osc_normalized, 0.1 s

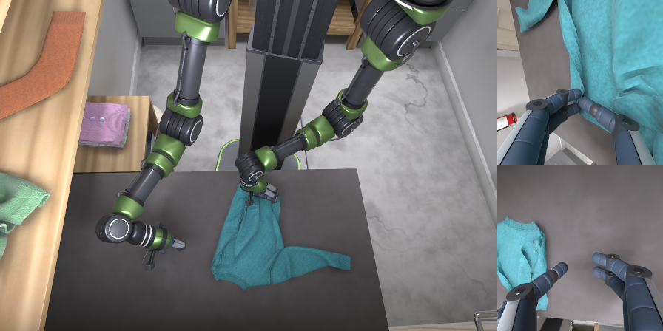R 563 -239 120, -2 21 -98, 10 -97 -21, 36, tips 0 -27 146, 12 26 147, -12 26 147. L 308 54 26, 7 67 -73, -7 -73 -68, 0, tips 0 8 143, 12 -6 145, -12 -6 145. Base. Camera 734 -39 1186, -42 -1 -91, -17 98 7

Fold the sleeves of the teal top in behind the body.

[0.000, 0.000, 0.000, 0.000, 0.000, 0.000, 0.43, 0.000, 0.000, 0.000, 0.000, 0.000, 0.000, 0.000, 0.000, 0.000, -0.003, 0.002, 0.003, 0.000, 0.000, 0.000, 0.78, 0.000, 0.020, 0.006, 0.000, -0.021, 0.006, 0.000, -0.018, 0.003, 0.000, 0.000, 0.000]
